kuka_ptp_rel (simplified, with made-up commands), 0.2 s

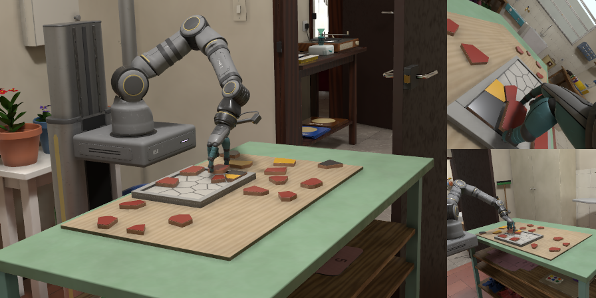R joints -51 53 -62 110 11 43 87, 445 -114 48, -1 -2 -100, -10 -99 2, 38, tips 13 4 105, 13 71 105, 5 38 53. Torso joints 526. Base. Camera 1456 -1722 552, -51 83 -23, 86 52 -4

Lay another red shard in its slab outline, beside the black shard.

PTP_REL {A1 0.26, A2 0.48, A3 0.46, A4 -0.27, A5 0.25, A6 -0.18, A7 0.21}
GRIP(23.0)
